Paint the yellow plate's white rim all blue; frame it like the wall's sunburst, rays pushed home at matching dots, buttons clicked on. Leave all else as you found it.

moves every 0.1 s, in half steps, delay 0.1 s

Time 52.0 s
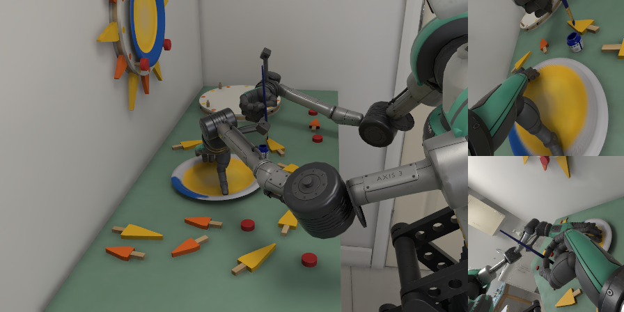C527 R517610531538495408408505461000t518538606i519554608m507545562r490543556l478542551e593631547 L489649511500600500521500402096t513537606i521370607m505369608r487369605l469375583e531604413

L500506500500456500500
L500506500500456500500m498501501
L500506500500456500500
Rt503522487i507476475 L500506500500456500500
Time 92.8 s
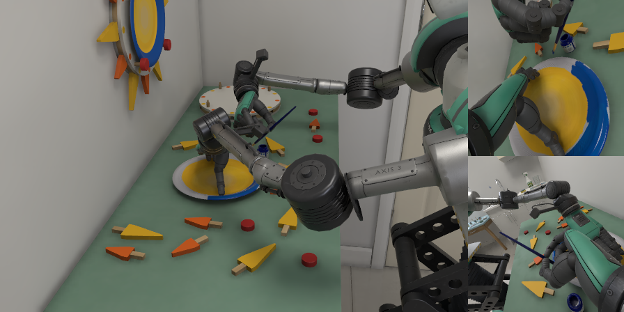C527 R519623519563556446438493421000t517538606i519554608m507545562r490543556l478542551e584611562 L488649511499600501505501400096t514536605i521370607m504369608r487369605l469375583e530601415

R507532492520480522500
R505524496515484517500
R501514497510490511500
R499508498
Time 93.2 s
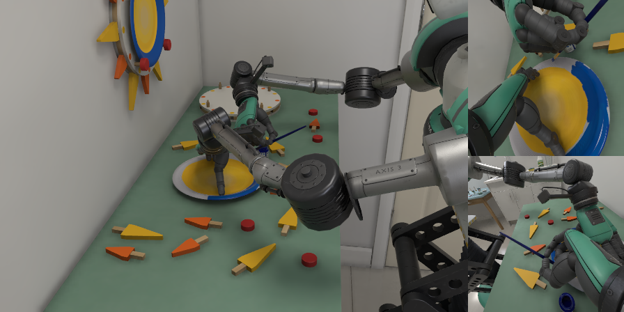C527 R520630518560571463451496413000t517538606i519554608m507545562r490543556l478542551e583611562 L488649511499600500505500400096t515536606i521370607m504369608r487369605l469375583e530600415

R500502500501498502500
R500500500
Lm500502501
hold
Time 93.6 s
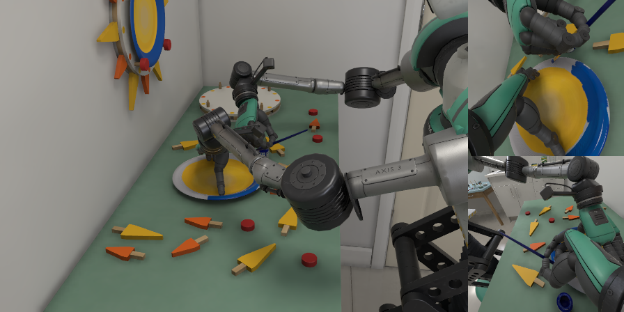C527 R520631518559573466453497412000t517538606i519554608m507545562r490543556l478542551e583611562 L488649511499600501505501400096t515536606i521370607m504369608r487369605l469375583e530600415

R500506500499500498500
R503516501496500497500 Lm500502501
R506520490496506497500 Lt501500500
R512514470497520499500
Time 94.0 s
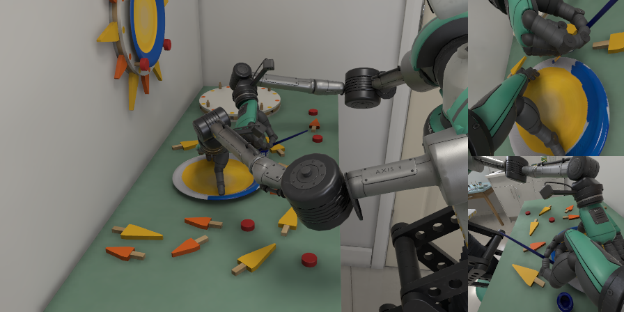C527 R521633518560572465453496412000t517538606i519554608m507545562r490543556l478542551e583611561 L488649511500600500505500400096t515536606i521370607m504370608r487369605l469375583e530600415

R515506453500532500500 Lm500500501
R513502445500536500500
R509500442500536500500
R502500441498536501500
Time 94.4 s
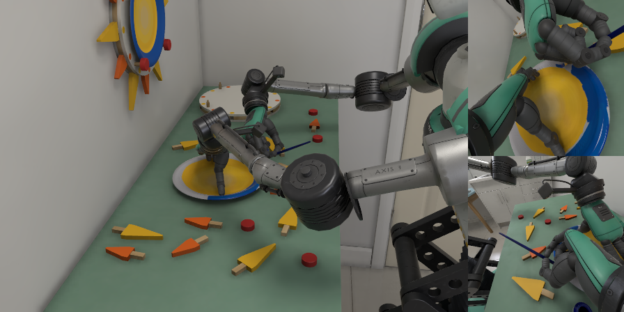C527 R523634510553572455438496422000t517538606i519554608m507545562r490543556l478542551e592614564 L488649511500600500505500400096t515536606i521370607m504371609r487369605l469375583e530600415

R502500454498528501500
R506496477 Lm500499500
R506496508500498500500
R502498537500480500500
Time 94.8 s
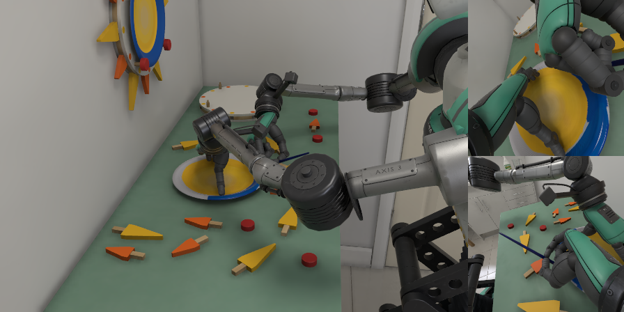C527 R524634500543572445425495434000t517538606i519554608m507545562r490543556l478542551e599616566 L488649511500600500505500400096t515536606i521370607m504371609r487369605l469375583e530600415

R499500556500470500500 L499508498
R494498561499464498500 Lm500499500
R489498559499464498500
R482498558500464500500 Lm499498500
